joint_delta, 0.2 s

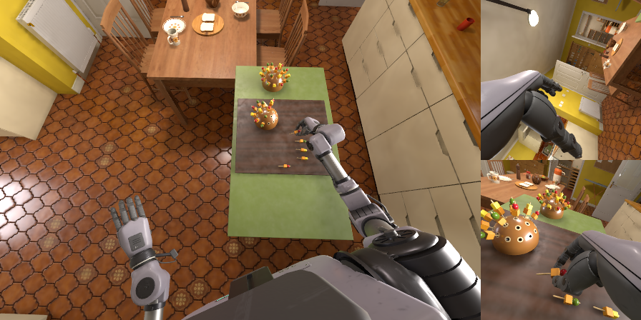R joints -6 31 98 22 -52 44, 481 -442 94, 16 28 -95, 87 -50 0, 2, tips 14 33 124, 21 56 125, 5 45 63, -12 42 56, -28 40 51. L joints -49 22 130 -83 -24 71, 331 315 261, 68 42 -60, -73 29 -62, 96, tips 15 12 123, 26 -105 124, 5 -106 125, -16 -106 122, -40 -102 103. Torso joints 636. Base. Camera 209 -19 840, 29 -11 -95, -35 -94 0

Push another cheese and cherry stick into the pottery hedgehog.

R619454405500469341498t505523491i498478489m500500500r500501500l500501499 L500501500501500500500m500500500 B500500500
